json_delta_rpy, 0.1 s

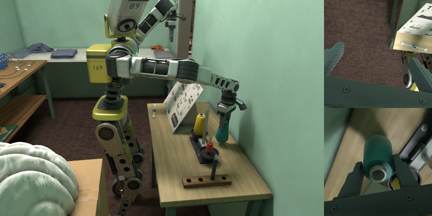R 563 -176 121, 0 0 -100, -67 -75 0, 49. L 314 463 436, 0 0 -100, 0 -100 0, 110. Base. Camera 218 -1150 689, 2 90 -44, 100 -2 2

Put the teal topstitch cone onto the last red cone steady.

{"right": {"position": {"x": -5.6, "y": -11.4, "z": 19.2}, "grip": 0.36}}
